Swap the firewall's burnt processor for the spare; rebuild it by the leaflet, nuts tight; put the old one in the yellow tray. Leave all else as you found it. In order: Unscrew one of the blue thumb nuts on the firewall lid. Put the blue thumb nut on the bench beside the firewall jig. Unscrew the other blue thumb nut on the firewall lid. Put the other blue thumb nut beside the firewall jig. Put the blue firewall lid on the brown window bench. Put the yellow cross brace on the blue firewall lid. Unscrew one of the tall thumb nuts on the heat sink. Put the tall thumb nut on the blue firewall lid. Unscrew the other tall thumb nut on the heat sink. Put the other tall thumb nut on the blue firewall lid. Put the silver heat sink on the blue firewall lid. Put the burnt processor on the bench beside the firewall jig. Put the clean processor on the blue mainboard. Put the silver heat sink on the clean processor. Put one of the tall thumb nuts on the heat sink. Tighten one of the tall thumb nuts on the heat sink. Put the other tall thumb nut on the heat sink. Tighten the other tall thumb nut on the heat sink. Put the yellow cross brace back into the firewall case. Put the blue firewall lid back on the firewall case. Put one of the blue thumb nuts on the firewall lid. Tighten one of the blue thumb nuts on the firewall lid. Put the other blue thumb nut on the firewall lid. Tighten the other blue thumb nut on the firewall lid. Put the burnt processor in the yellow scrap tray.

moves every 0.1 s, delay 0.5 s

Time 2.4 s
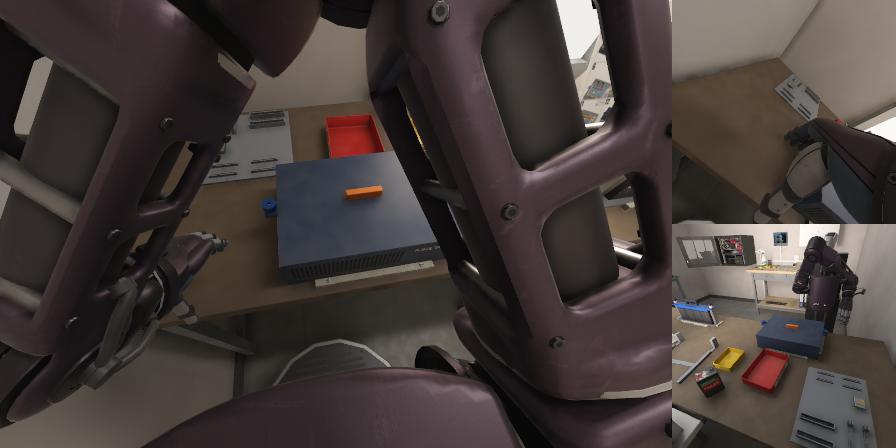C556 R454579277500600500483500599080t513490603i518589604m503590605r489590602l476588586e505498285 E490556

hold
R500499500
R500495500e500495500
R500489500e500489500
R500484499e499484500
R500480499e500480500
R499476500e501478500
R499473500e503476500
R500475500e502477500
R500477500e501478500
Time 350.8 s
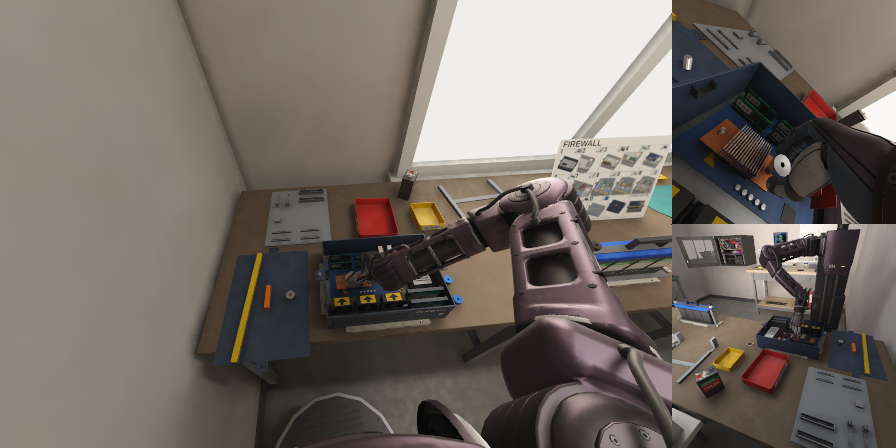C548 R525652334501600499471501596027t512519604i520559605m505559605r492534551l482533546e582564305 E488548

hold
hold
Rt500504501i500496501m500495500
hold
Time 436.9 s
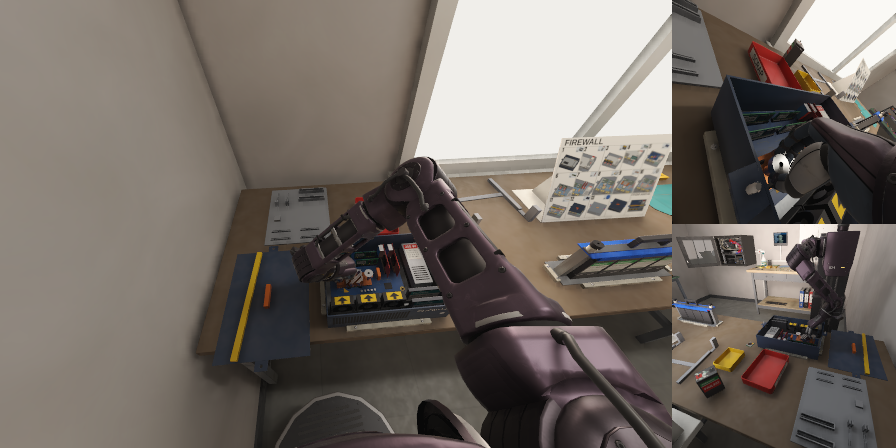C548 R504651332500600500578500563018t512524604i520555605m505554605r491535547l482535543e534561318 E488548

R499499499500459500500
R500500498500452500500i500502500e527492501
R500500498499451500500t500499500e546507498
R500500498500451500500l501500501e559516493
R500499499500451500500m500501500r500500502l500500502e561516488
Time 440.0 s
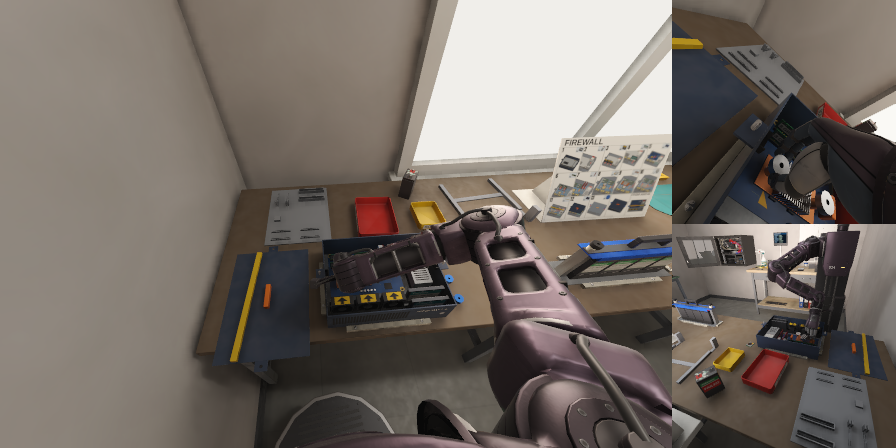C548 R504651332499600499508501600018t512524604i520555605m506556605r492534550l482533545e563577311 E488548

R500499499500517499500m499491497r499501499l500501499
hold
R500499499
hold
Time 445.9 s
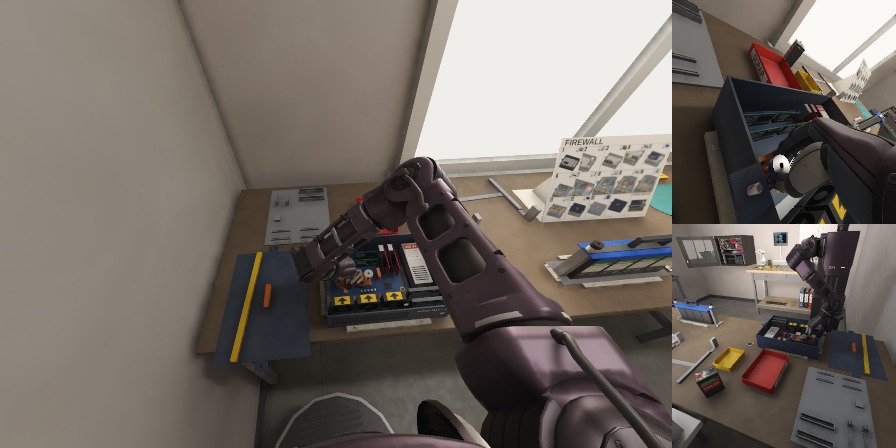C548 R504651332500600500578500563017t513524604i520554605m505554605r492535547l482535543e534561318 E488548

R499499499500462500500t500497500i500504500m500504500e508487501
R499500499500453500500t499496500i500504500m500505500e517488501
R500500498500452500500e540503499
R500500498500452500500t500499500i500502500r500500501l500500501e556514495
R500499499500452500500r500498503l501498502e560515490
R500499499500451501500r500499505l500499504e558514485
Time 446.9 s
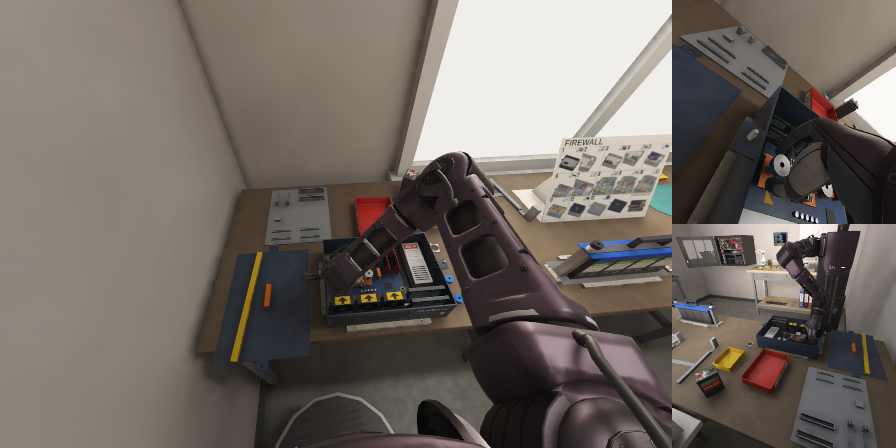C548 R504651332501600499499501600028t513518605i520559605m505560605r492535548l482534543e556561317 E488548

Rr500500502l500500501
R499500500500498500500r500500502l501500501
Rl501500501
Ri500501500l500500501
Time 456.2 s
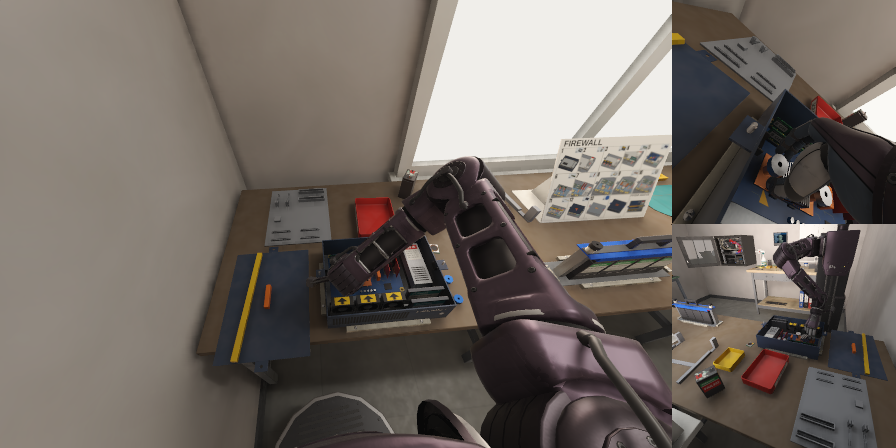C548 R505651332500600500504500600025t512520604i520558606m505558605r492534555l482533550e552561318 E488548

R499500498500501500500t502520494i498488496m499493496r500500497l500500498
Rt502520494
R500499499500508500500t503518495m500493497r500500497
R500499499500522500500m500492497l501500498
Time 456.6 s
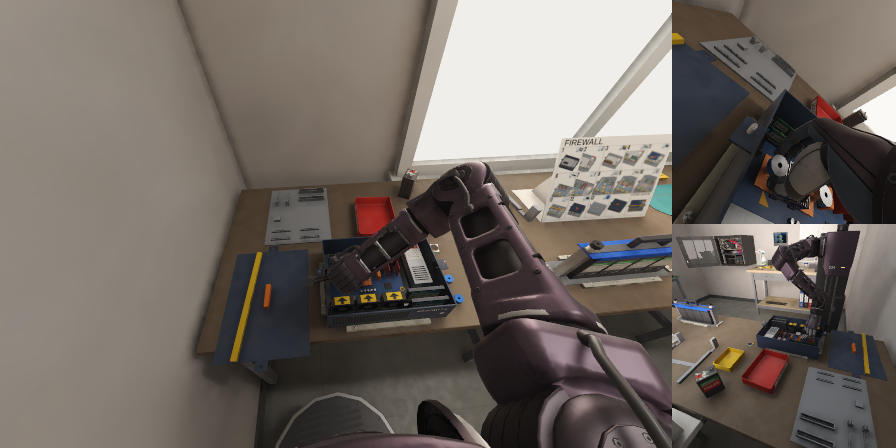C548 R505651333500600500505500600021t512520604i520555606m505553606r492534556l482533550e554562317 E488548

R499499499501532500500t504519494m500492496r500500498e481508502
R500499499501535500500t505522493i498489496m499490495r500500498l500500498e470500503
R500499499500535499500t506523492i498488496m499488495r500500498l500500498e465489504
R500499499500494500500t509524492i497488496r499500498e506502499
Rm500489495r499501498l500501498
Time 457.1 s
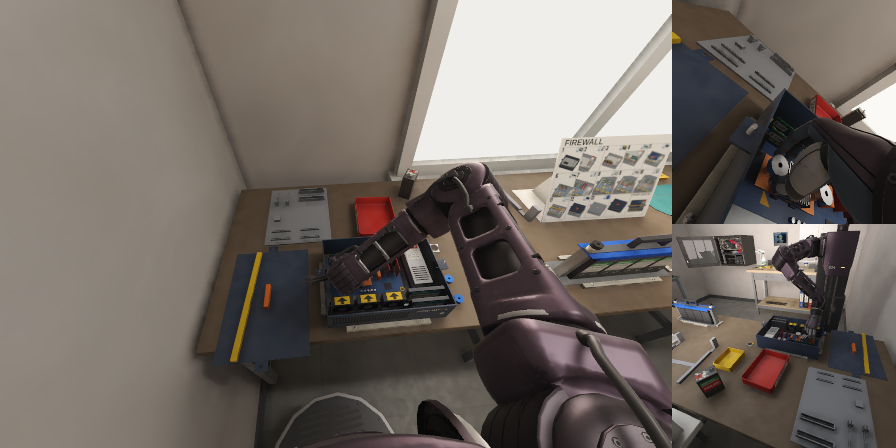C548 R505651332500600500513500599018t511522604i520553605m505553605r492534552l482533548e552564317 E488548

Rt510524491i497488496
R499500499
hold
Rt504518494i497489496m500493497r500501499
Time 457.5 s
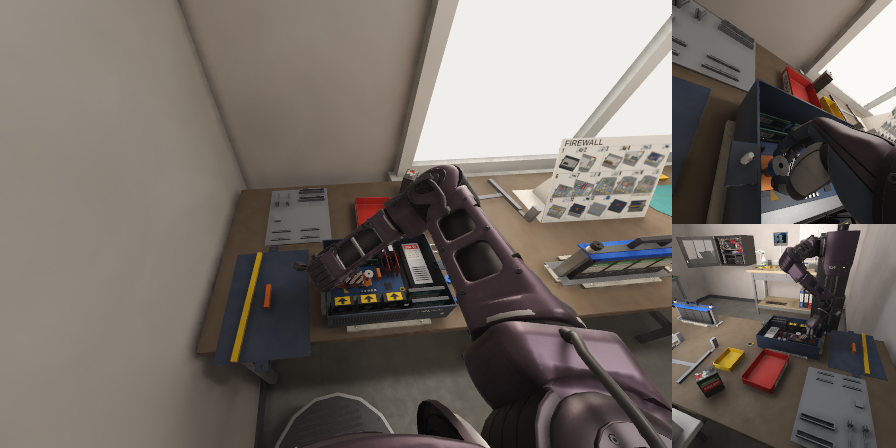C548 R505651333500600500555500584016t507524604i521551605m504553605r492533550l482533545e545564318 E488548

R498499500t501506499i499496499m500497499r500500499
R498499500500500499500t500499500i500501500m500501500r500499500
Rt501497500i500503500m500503500r500500501
R498499499500496499500t501496500i500505500m500505500
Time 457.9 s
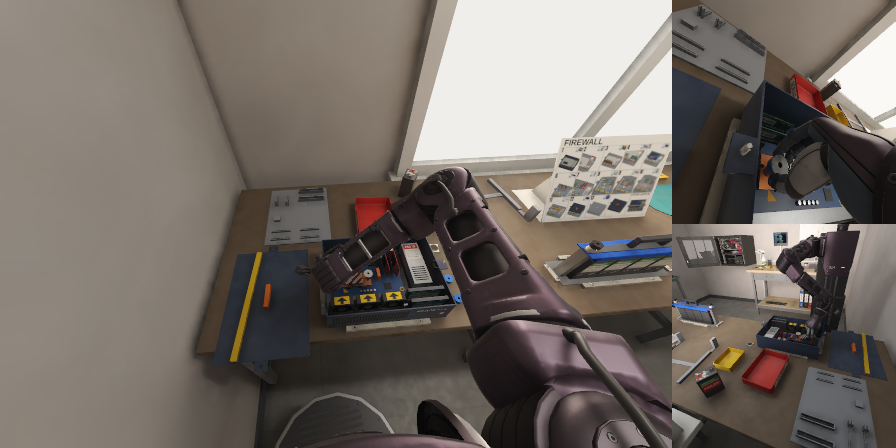C548 R505651332499600500539500592016t512524604i522553606m505552605r491534548l482534544e548565318 E488548

R498500499500478500500t501496500i499507500m501506500r500500503l500499503
R499500499500458500500t501498500i499505500r500499503
R500500498499448500500t501500500i499502499r500498503l500499505e544497492
R500499498500450500500r500499503e553507486
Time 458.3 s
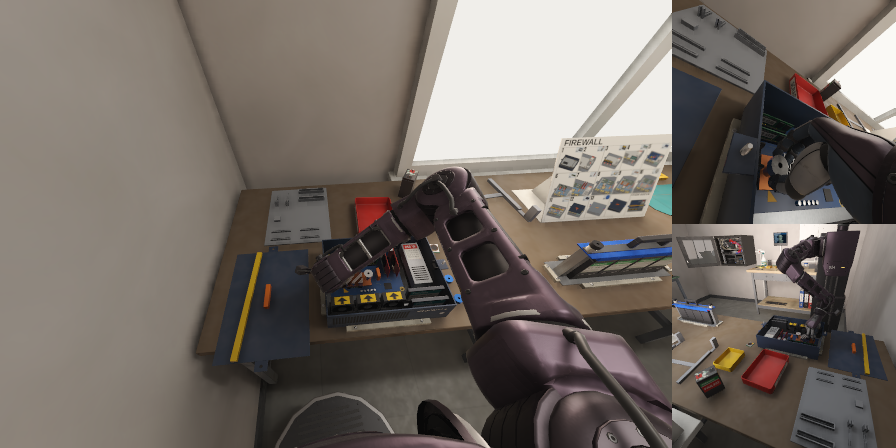C548 R504651332500600500539500592020t511521604i522554606m504554605r492534548l482534543e547565318 E488548

R501499499501468501500i499499500
R500499499501487500500l500500501
Rr500500501
Rl501500501
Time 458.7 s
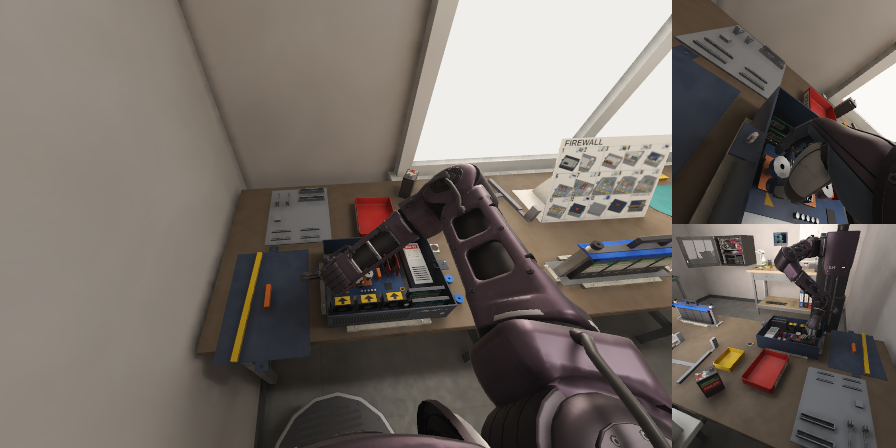C548 R504651332500600500499500600029t512518604i521561606m505560605r492534551l482533546e557563316 E488548

Rr500501501
hold
Rt500505500i500495500m500496500r500501501e505503498
hold
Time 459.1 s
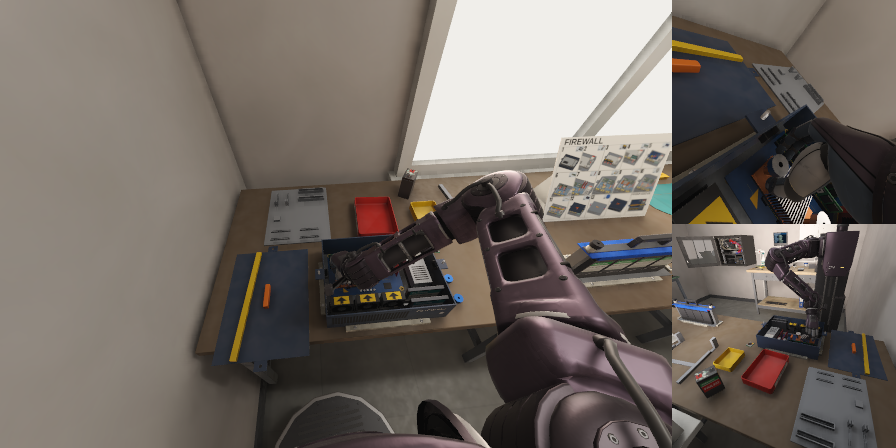C548 R504650332500600501462500592029t512519604i520560605m505560605r492533553l482533549e565564314 E488548

Ri500494500m500495500e506506497
R499500500500501500500t500499500i500494500m500495500
Ri500500499m500495500e506506497
R500500499t501509498i499496499m500497499l500500499
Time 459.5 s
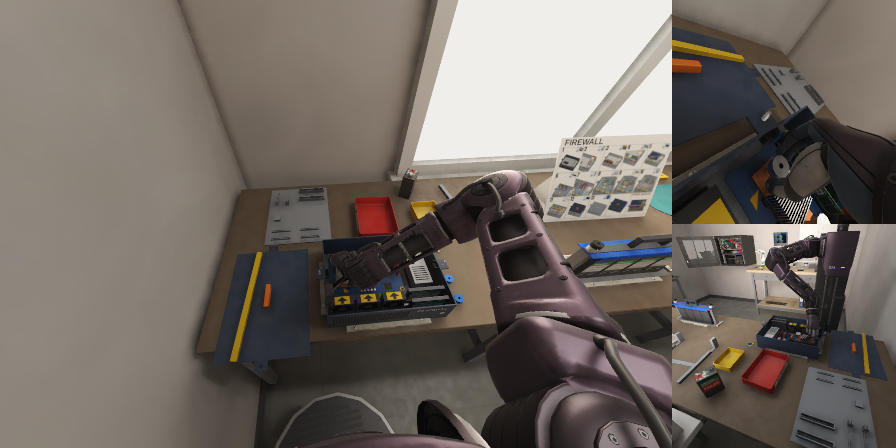C548 R504650332500600501462500593028t513519604i520559605m505560605r492534555l482533550e566564313 E488548

Rt502521494i499492497m500495497r500500498l500500498e506507496
Rt503527491i498487496m499491495
R500500499500508500500t502521493i498489496m499491496r500500498l501500498
R499500500500522500500i498488496m500490496r500500498l501500498
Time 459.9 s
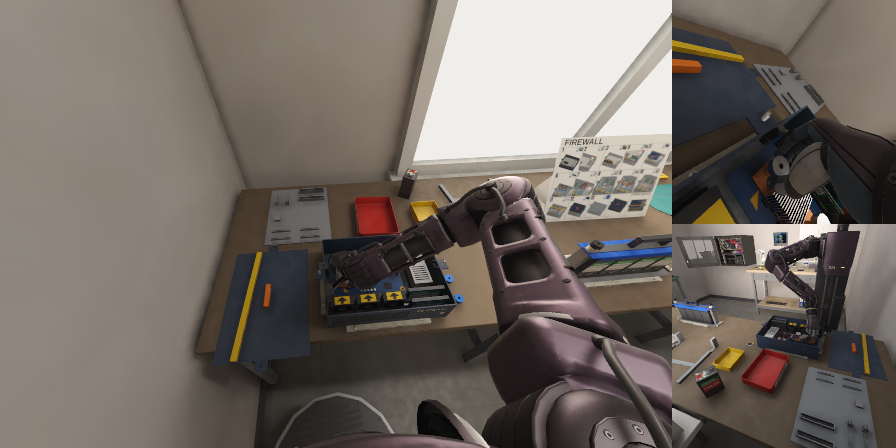C548 R504650333500600501463500593021t512520605i520553606m505555605r492534555l482533550e568566312 E488548

R499500500500532500500r500500498e484514503
R500500500500535500500t504520493r500500498l500500498e478511505
R500500499500535500500t507518494i497490497m499492497r500500498l500500498e469498510
R499500499500535500500t509520493i497489496m499491496r500500498e454481515
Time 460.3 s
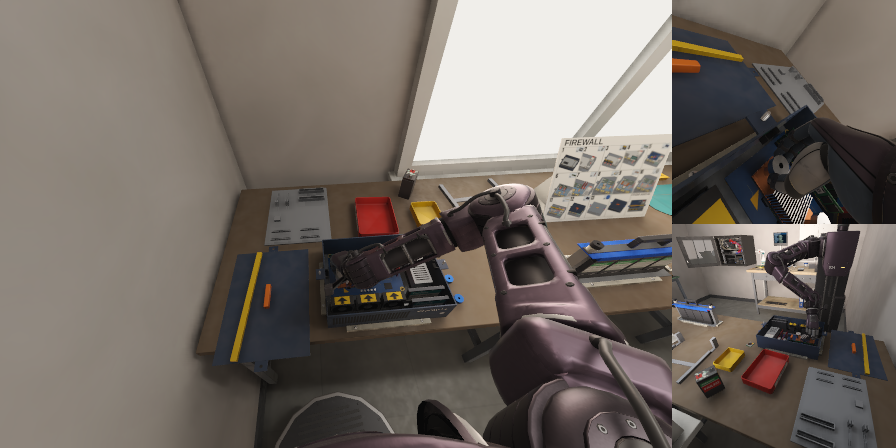C548 R504651332500600500464500593017t513524604i520554605m505555605r492534553l482533548e569569312 E488548

R499499499500528499500t510522492i497487496m499490496r500500498l500500498e456474514
R499499500500515499500t512523491i497486495m499489495r500501498l500501498
hold
R500499499500501500500t515524491
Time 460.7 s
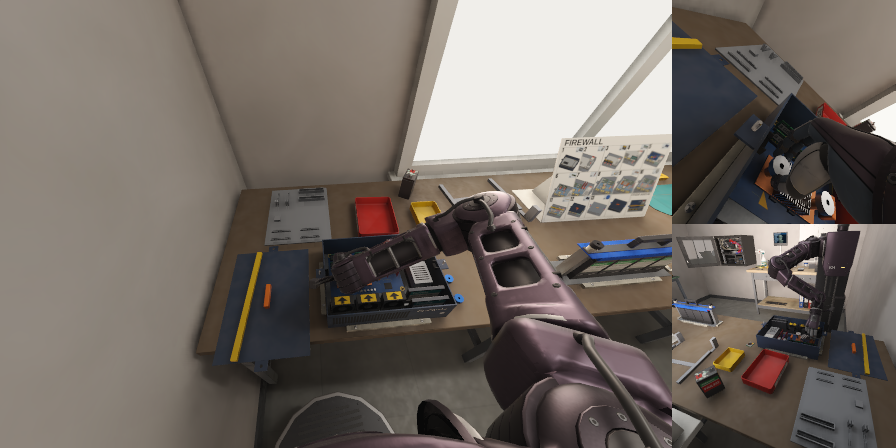C548 R504651332500600500507500600016t508525604i521553605m506554605r492534551l483533546e560572314 E488548

R500500499500500500500
Rt515524491r499501499l500501500
hold
hold
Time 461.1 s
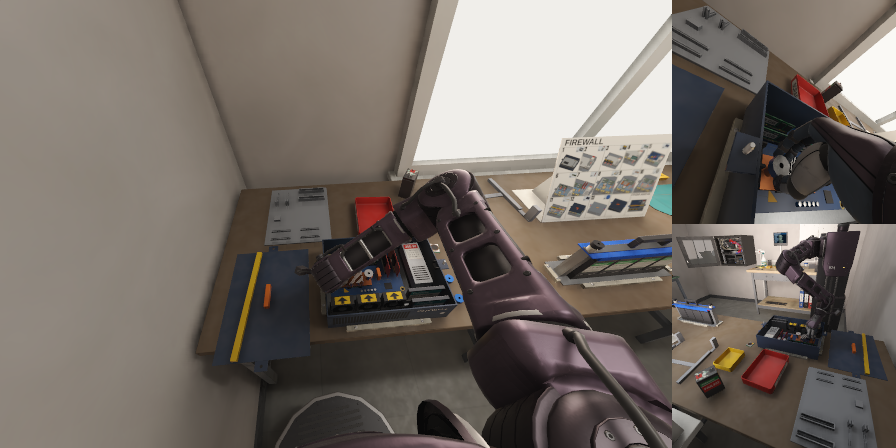C548 R505650332500600500538500592015t506525603i520552605m505554604r492534548l482534544e549566317 E488548

Rt516524490m500490496r500501499
R499499499t512518495i498490497m500493498
Rt503505499i499497499m500498499r500499500
R499499499t499499500i500501500m500501500r500499500
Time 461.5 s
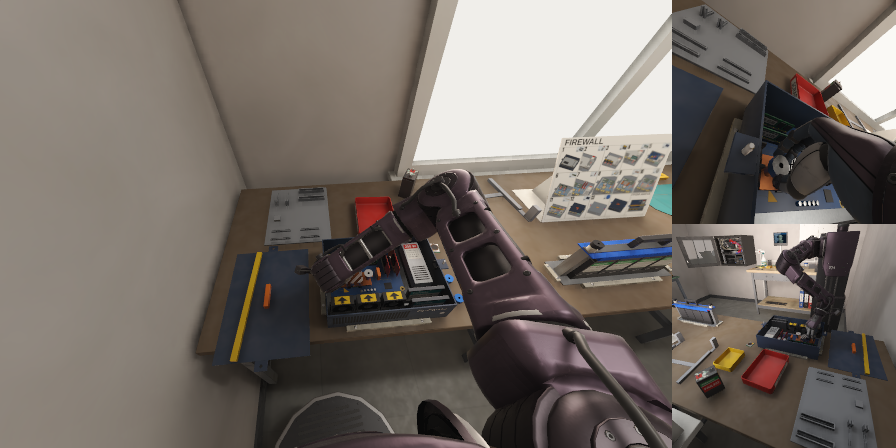C548 R504651332500600500538500593015t507525604i520552605m504553604r492535548l482535543e549566317 E488548

R499499499500500499500t500497500i500503500m500503500
R499499499501495499500t501495500i500506500m500505500r500500501
R499499499501476500500t504490500i500511499m500511500r500499503l500499503e511490500
R500500499500458500500t505492500i499508499m500507500e528489497
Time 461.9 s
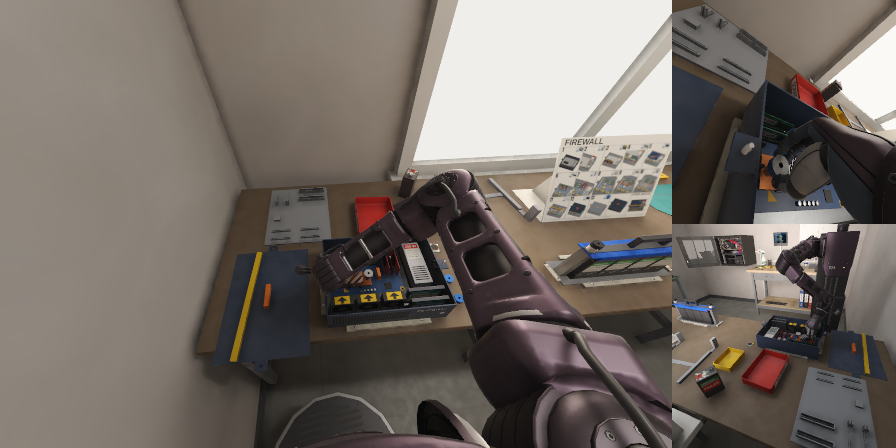C548 R504650332500600500538500593016t507525604i521553606m505554605r491536547l482535543e549566317 E488548

R500500498499448500500t504496501i499504500r500499505l501498503e547499490
R500500498499447500500r500500504l501498503e556509483
R500500498500446501500t502501500r500500503e552510480
R500499499501451501500m501500501r500500502e538505483
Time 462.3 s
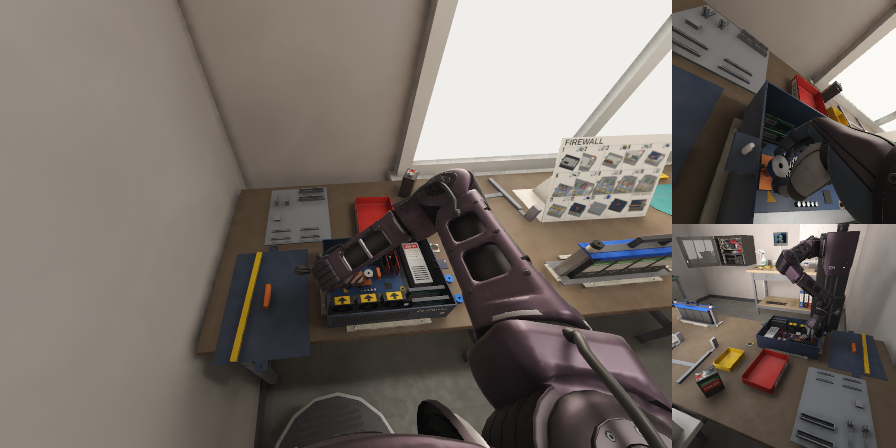C548 R504650332501600500532499595025t507520604i521558606m505558605r492535548l482535543e550564317 E488548

R499498500501469501500t501500500r500500502l500500501
hold
hold
Rl500501501
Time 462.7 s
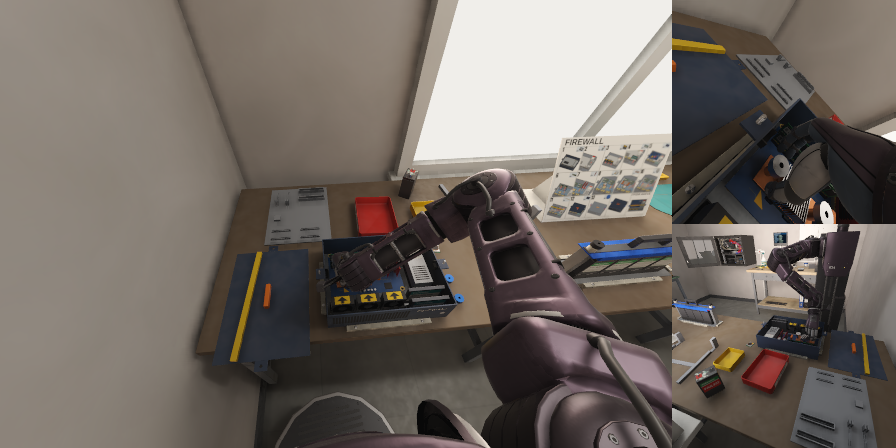C548 R504650332501600499460501592037t511514605i520564605m505564605r492534553l482532548e569565312 E488548

R500497499t500498500i500503500m500503500
R499486499
R498473499t500498500e506484498
R497459499500499500500e508472498
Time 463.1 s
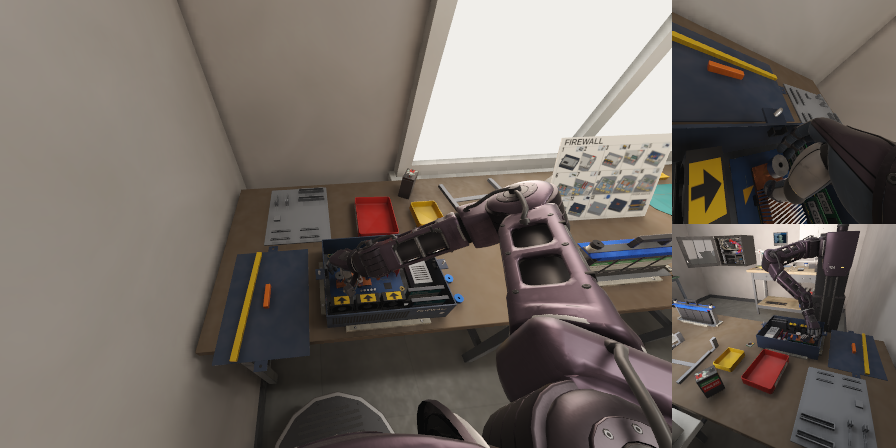C548 R504650332500600501429500571037t512514604i520564605m506564606r492534555l482532549e574565310 E488548

R491453498500497500500e502467501
R473464494500491499500
R454479491500485499500
R444491490499481500500
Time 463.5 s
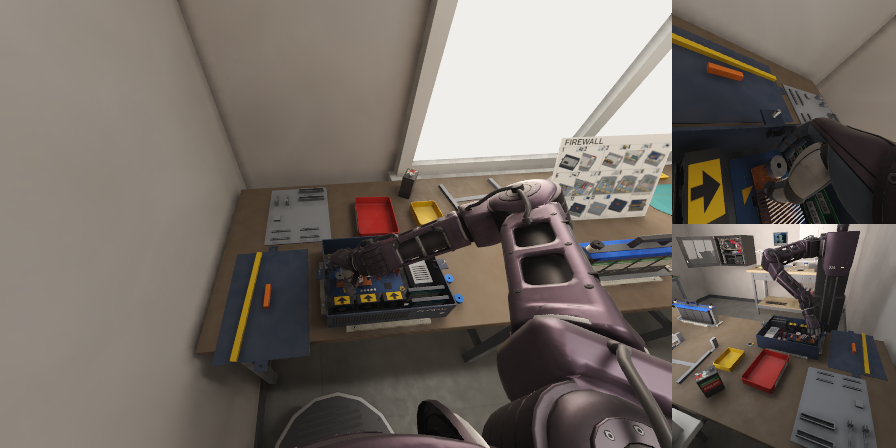C548 R504647332500600501430499571041t512513605i520566605m506567606r492534555l482533550e575562309 E488548

R442497490499480500500
R443500489500480500500e443489513
R443500489501481501500e440487508
R443499489500481501500e439488503
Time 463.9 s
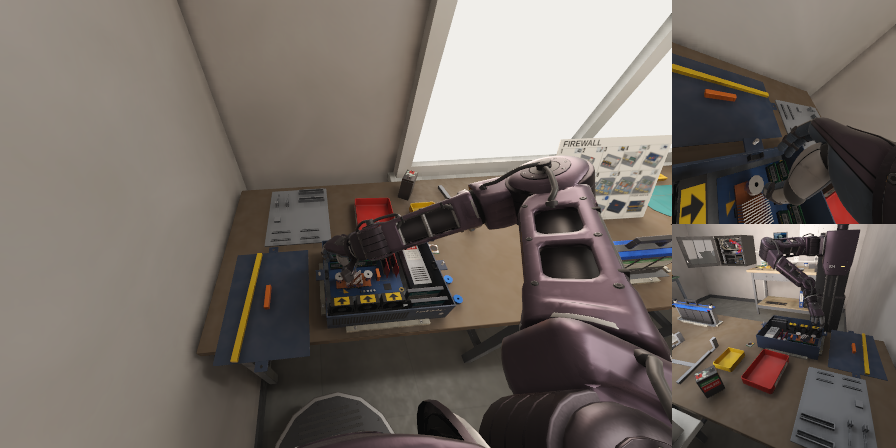C548 R496632331500600501424500564042t512512605i520567605m506567606r492534555l482533550e569552313 E488548

R445499489500481500500e440490498
R454499491500485500500e448489494
R465501492500488500500e453487490
R470499494500490501500e460490489
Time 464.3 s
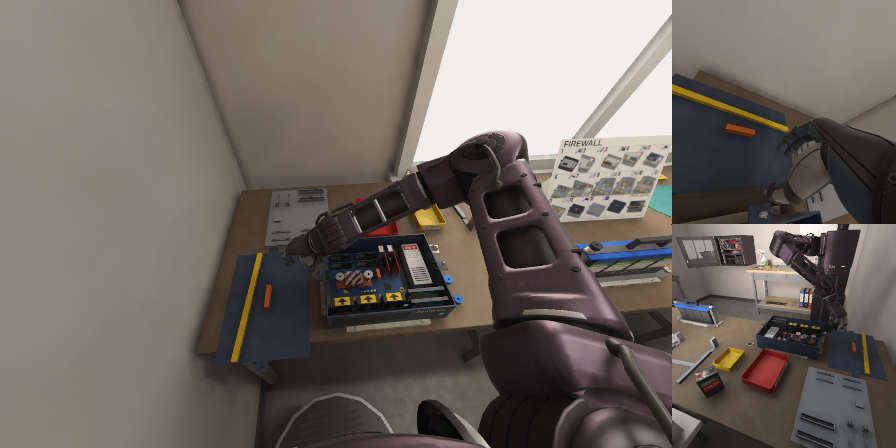C548 R473632327500600500408500540042t512512605i520567605m506567606r492534555l482533550e546548318 E488548

R470503495501490501500e481516497
R469519494501490500500e497552504
R475536495500491500500e499573501
R486548498e500572494
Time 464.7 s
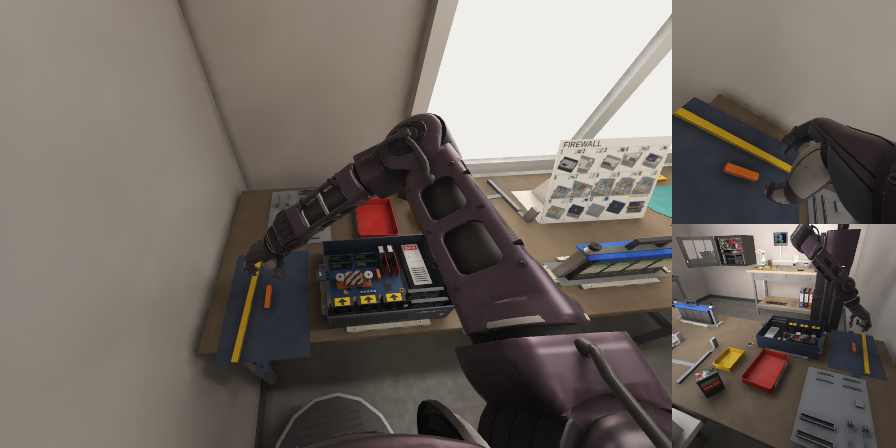C548 R453631323500600500401500517042t512512605i520567605m506567606r492534555l482533550e523543316 E488548

R496551499500498500500e499559489
R500544499
R501532499
R501516500
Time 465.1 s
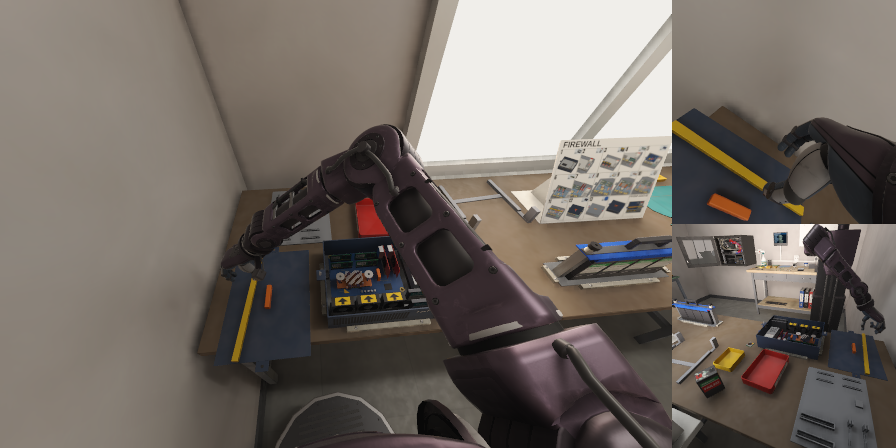C548 R440636321500600500400500502042t512512605i520567605m506567606r492534555l482533550e518559316 E488548

R500505499
hold
R500500499
R500500499t500506500i500495500m500494500
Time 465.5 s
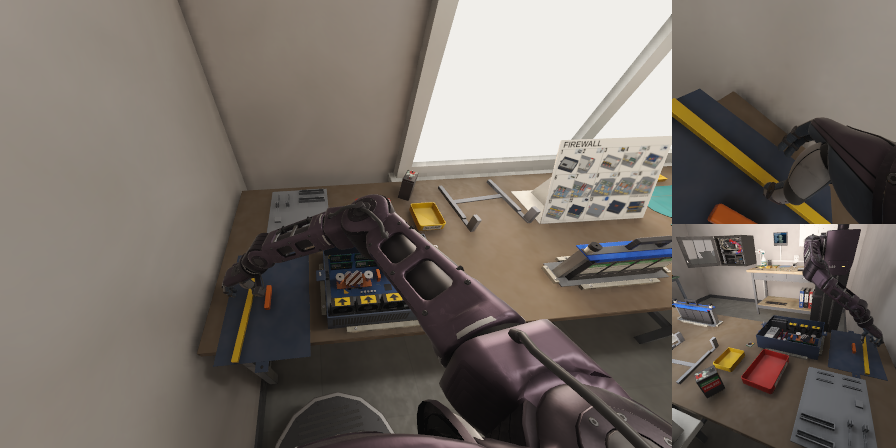C548 R438655321500600499400500499042t512512605i520567605m506567606r492534555l482533550e517579311 E488548

R500502499500501500500
R501504499500502500500i500495500m500494500e502504499
R501507498t500505500i500495500m500494500e502509497
R500509498t500504500i500495500m500494500e502512495
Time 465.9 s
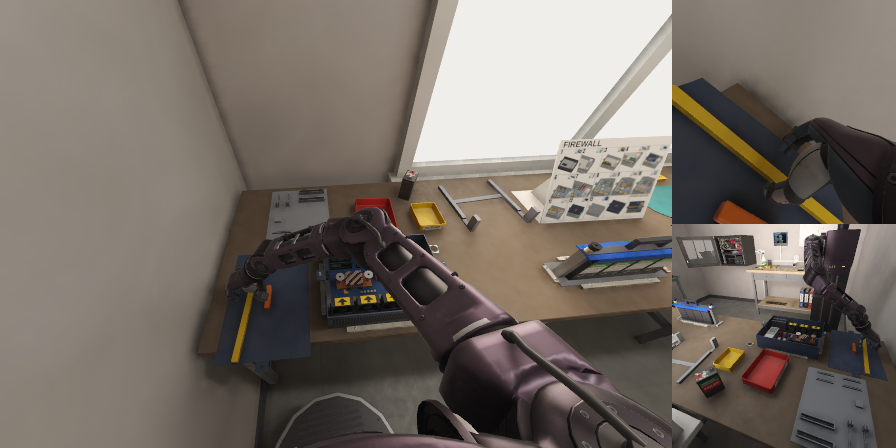C548 R438658321500600500400500499042t512512605i520567605m506567606r492534555l482533550e516580310 E488548

R499508499t500504500i500495500m500494500e501512495
R499507499t500505500i500495500m500494500e501510496
R500504500501499500500t500505500i500495500m500494500e501508497
Rt500505500i500495500m500494500e502505498
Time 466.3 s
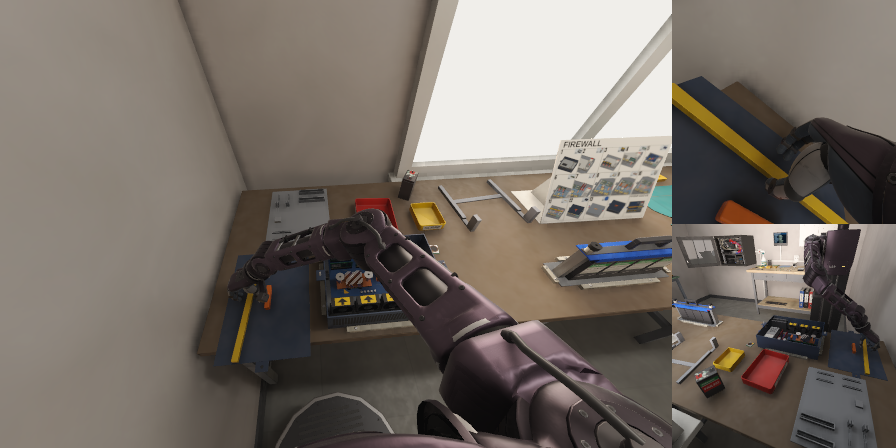C548 R438660321500600500400500501029t512518605i520560605m506559606r492534555l482533550e517582310 E488548

Rt500505500i500494500
Rt500500499i500494500m500499499
hold
R500500499500499500500t500508498i500498499m499495498
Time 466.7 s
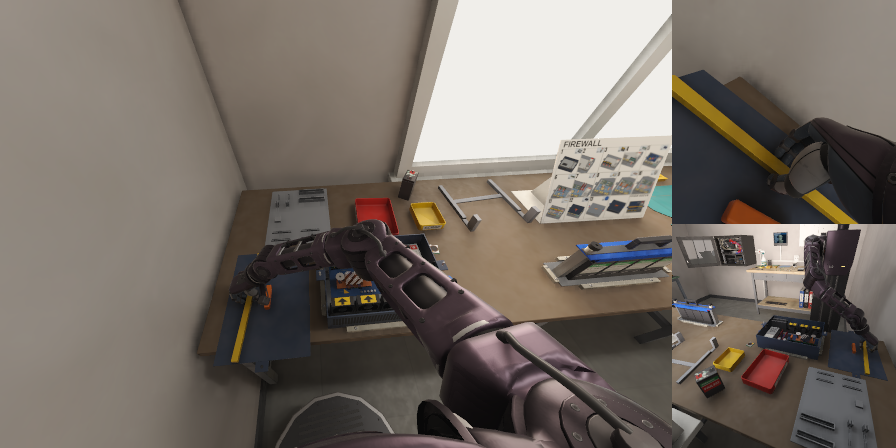C548 R438663321500600500400500500016t513524605i520554605m506552606r492534555l482533550e517586308 E488548

Rt501514497i499497498m499493498r500500498l500500498
Rt502517496i499496498m499493498l501500498
Ri499495498m500492497r500500497
Rt501514496i499494498l501500498
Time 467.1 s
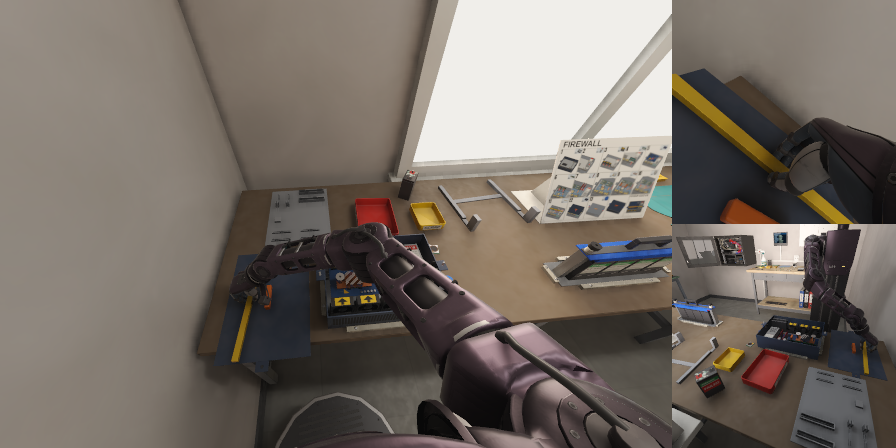C548 R438663321500600500400500500014t512523605i520549606m506550606r492534555l482533550e517587308 E488548

R500498499r500500498
R500496499r500500498l500500498
R499494499
R499492499m499491496r500500498l500500498
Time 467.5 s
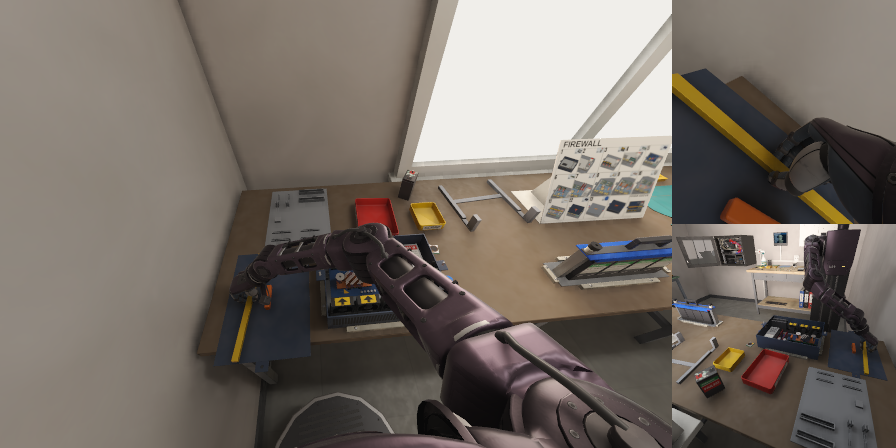C548 R438663321500600500400500499011t513526605i520550606m505550606r492534553l482533548e518587308 E488548

R500489499
R500487499r500500498l500501498
hold
hold
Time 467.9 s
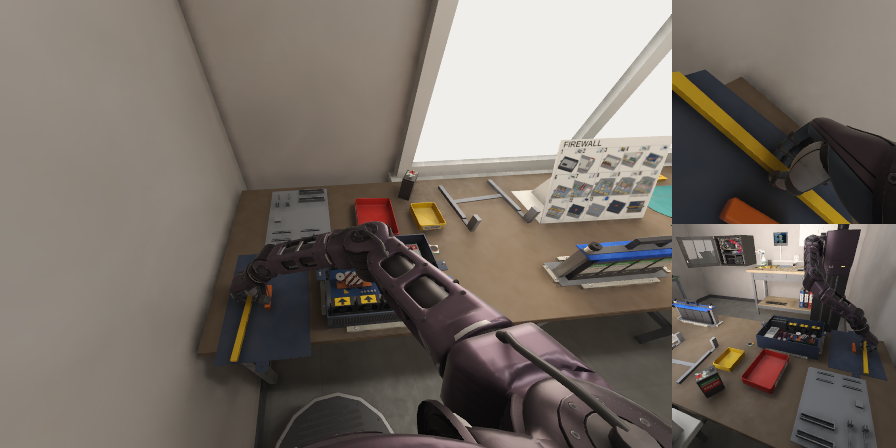C548 R438661321500600500400500499011t513526605i520550605m506549606r492533551l482533546e518586308 E488548

R500499499r500501499l500501499
hold
hold
R499488499
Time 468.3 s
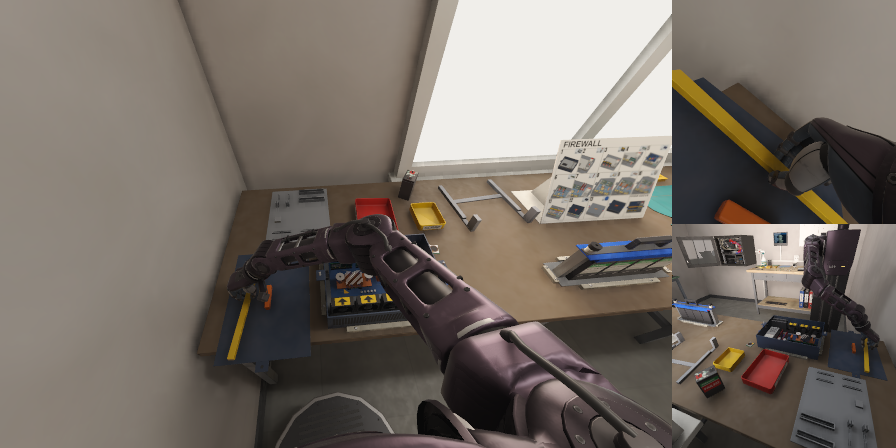C548 R438657321500600500400500499011t513526605i520550605m506549606r492533549l482534544e519583310 E488548

R499475499r499501499
R500461500e507472512
R502453500e509465513
R511453500500504500500
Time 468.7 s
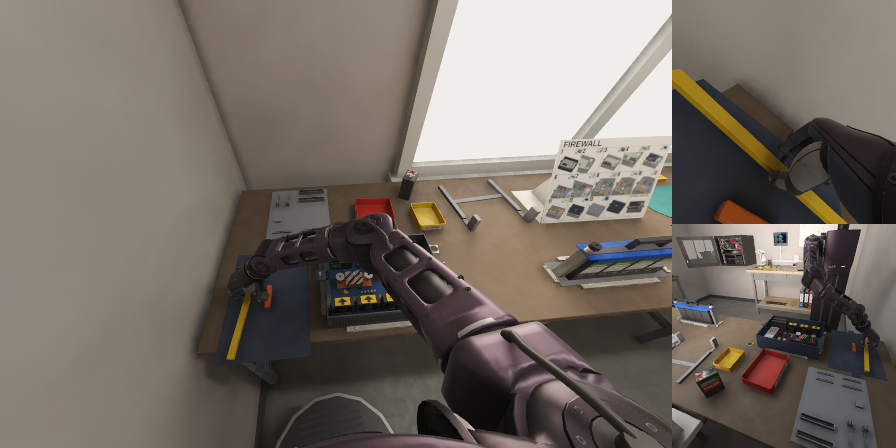C548 R438657321500600500400500499011t513526605i520550605m506549606r492534548l482535543e519583310 E488548

R522460502499510500500
R533474504499515500500
R540486505500517500500
R542493505500519500500
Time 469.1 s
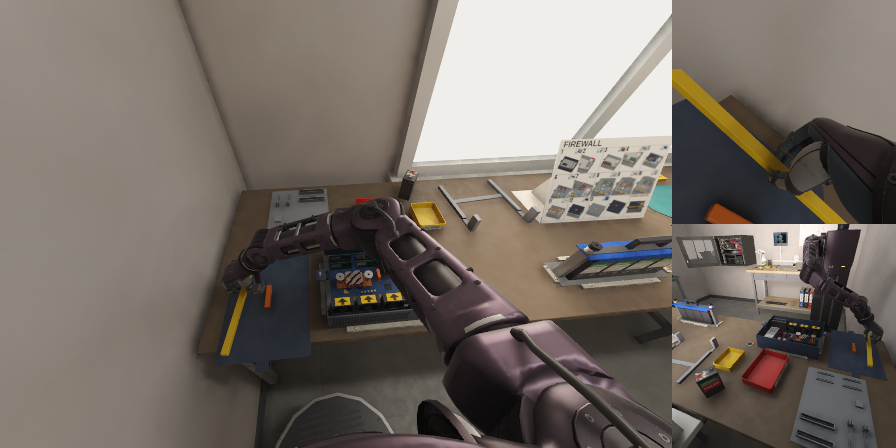C548 R438643321500600501400500499011t513526605i520550605m506549606r491535547l482535543e522572314 E488548

R542494505500519500500
R541495505499519499500
R541495505499519499500
R541495505500519500500e539502492
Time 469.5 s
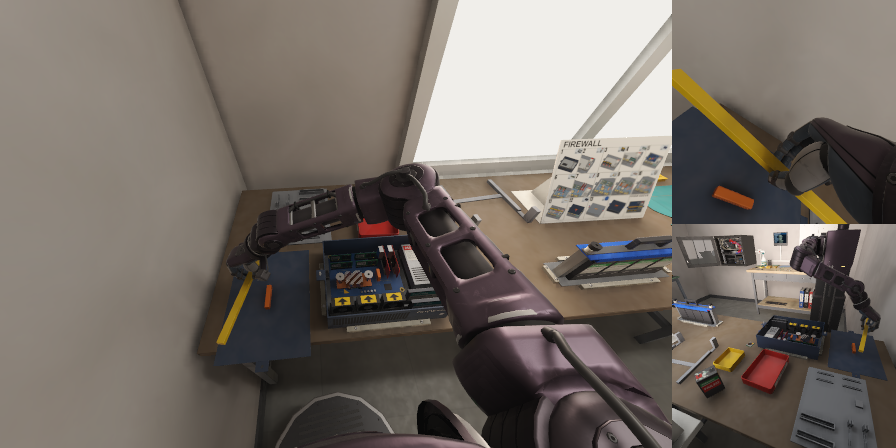C548 R451631323500600501402500518011t513526605i520550605m506549606r491535547l482535543e536562318 E488548

R541496505500518500500e536499491
R542498505500518499500
R541499506500519499500m499490495r500501500
R541500506500519499500
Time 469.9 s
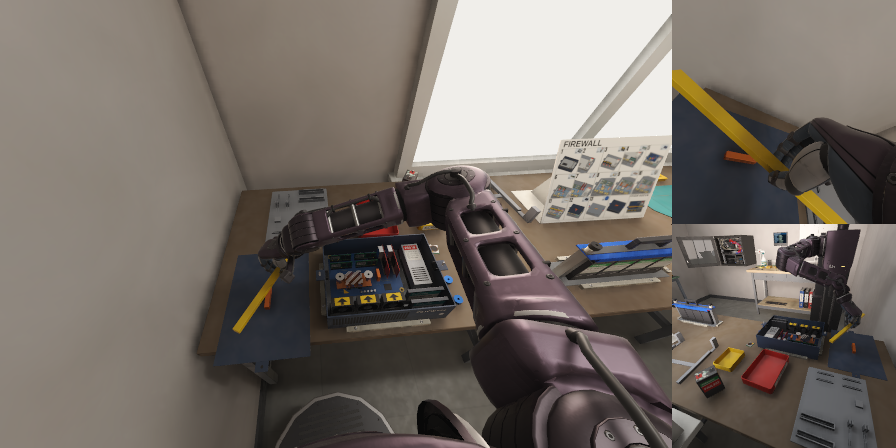C548 R469629325500600500410500544011t513526605i520550605m506549606r491535547l482535543e554564317 E488548

R541501506500519499500
R542503505500519499500
R541504505501519499500e528501483
R541505505501519499500e525499483
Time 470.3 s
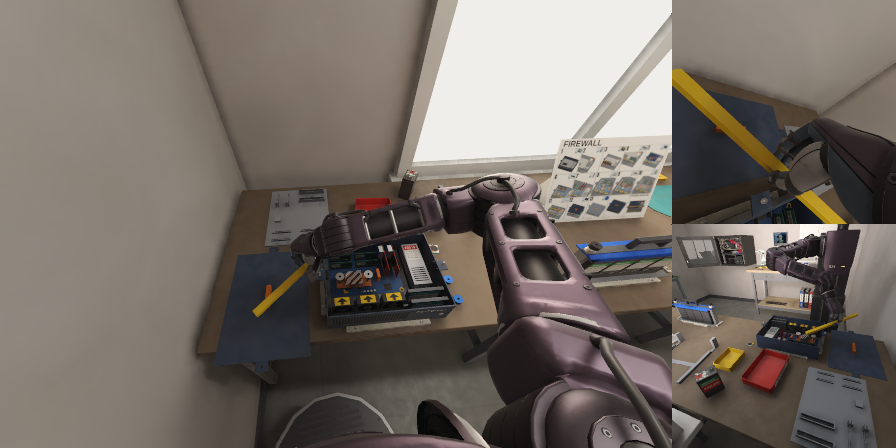C548 R486627328500600500426500567011t513526605i520550605m506549606r491535547l482535543e569565312 E488548

R541505506500518499500
R541505506500518499500
R541506506500519499500
R541509505500519499500
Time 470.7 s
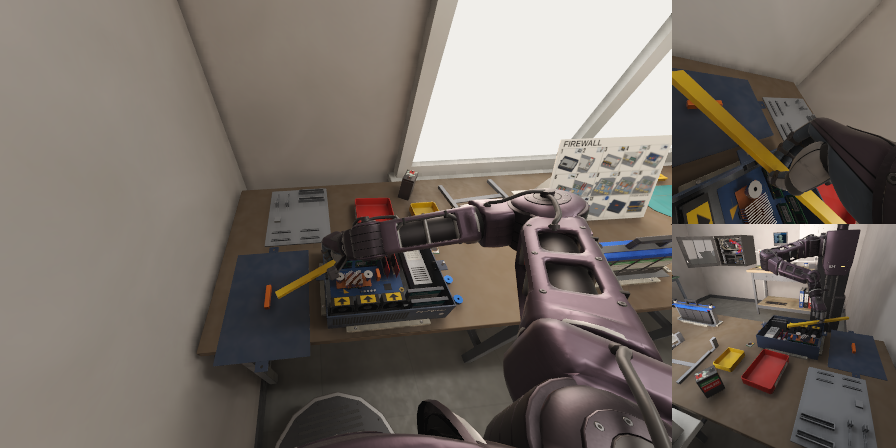C548 R504629331500600501447500585011t513526605i520550605m506549606r491536547l482535543e582566305 E488548

R538512505501517498500
R526517503501511499500
R512521501500506499500
R503515500
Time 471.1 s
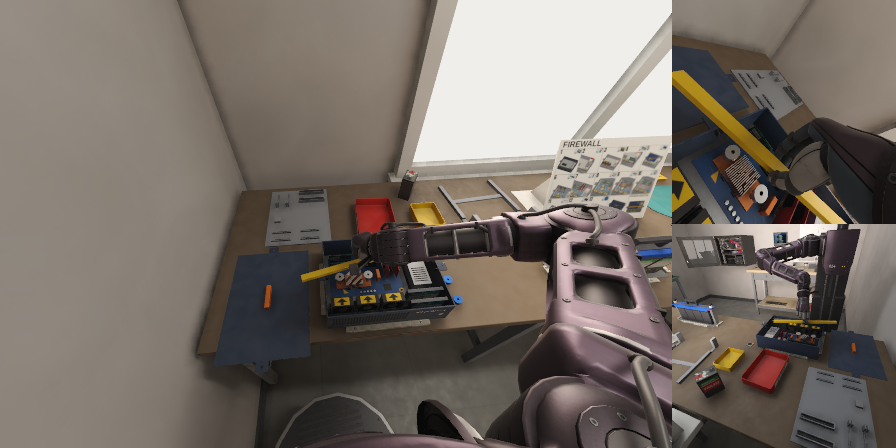C548 R522632334501600500472500596011t513526605i520550605m506549606r491536547l482535543e592567297 E488548

hold
hold
R499499499
hold
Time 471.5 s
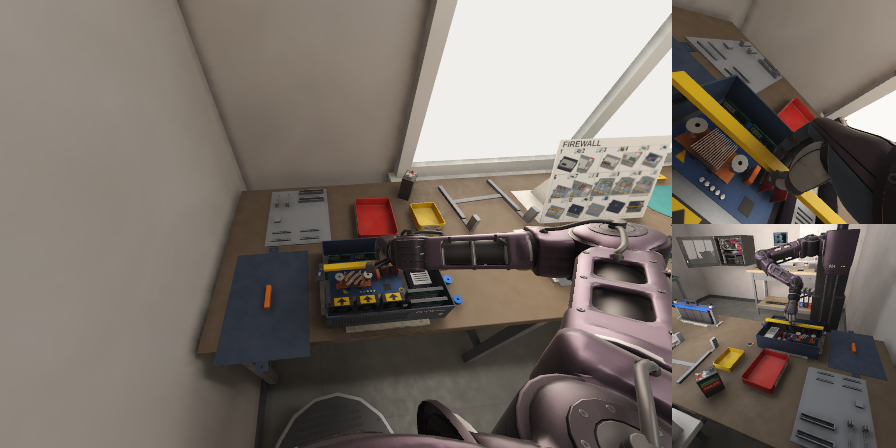C548 R534638335503600500489500599011t513526605i520550605m506549606r491536547l482535543e595569293 E488548

hold
R498499500
Rt499513496e499497502
hold
hold
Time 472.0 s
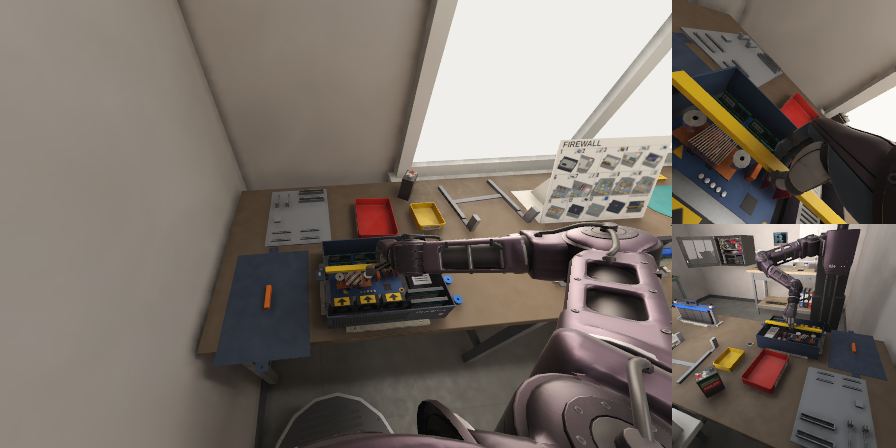C548 R534640335503600500490500599011t513526605i520550605m506549606r491536547l482535543e595570293 E488548

hold
hold
R499500500
R498501500
R498503499
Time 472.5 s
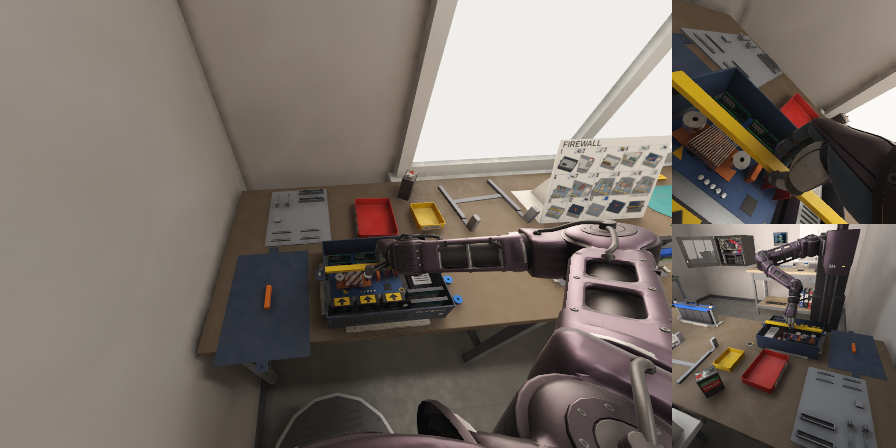C548 R534640335503600500490500599011t512525605i520549605m506549606r491536547l482535543e595569293 E488548

R499504499
R499505499
R499505499
R499505500
R499504500
